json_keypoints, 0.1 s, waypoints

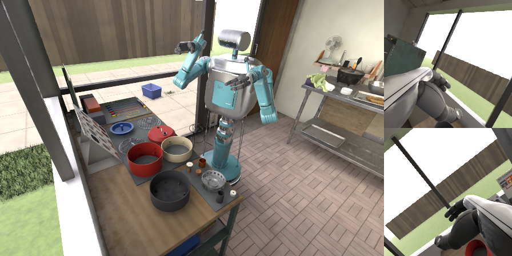R 505 -88 621, 72 68 -15, 69 -72 4, 48, tips 15 16 124, 21 78 126, 4 79 125. L 563 226 527, 73 -62 -30, -68 -71 -19, 56, tips 15 -13 125, 21 -83 126, 4 -86 125. Base. Camera 1364 581 832, -69 -48 -55, -60 80 5
{"right": {"points": [418.9, -169.5, 639.5, 482.0, -63.7, 619.9, 528.9, -113.2, 622.8], "thumb": [15.2, 15.6, 124.4], "index": [21.1, 78.4, 125.5], "middle": [4.1, 79.2, 125.4]}, "left": {"points": [476.0, 300.1, 563.7, 537.3, 199.1, 520.1, 589.0, 252.7, 534.9], "thumb": [15.3, -13.4, 124.6], "index": [21.0, -83.1, 125.6], "middle": [4.2, -85.5, 125.4]}, "base": [0.0, 0.0, 0.000]}

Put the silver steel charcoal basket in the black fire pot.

{"right": {"points": [426.2, -172.0, 629.0, 495.5, -77.5, 593.4, 527.3, -115.4, 589.3], "thumb": [15.2, 23.3, 124.4], "index": [21.1, 67.5, 125.5], "middle": [4.1, 67.2, 125.4]}, "left": {"points": [501.2, 286.6, 496.1, 547.0, 198.0, 417.9, 607.2, 249.8, 437.1], "thumb": [15.3, -8.4, 124.6], "index": [21.1, -85.1, 125.6], "middle": [4.2, -86.0, 125.4]}}
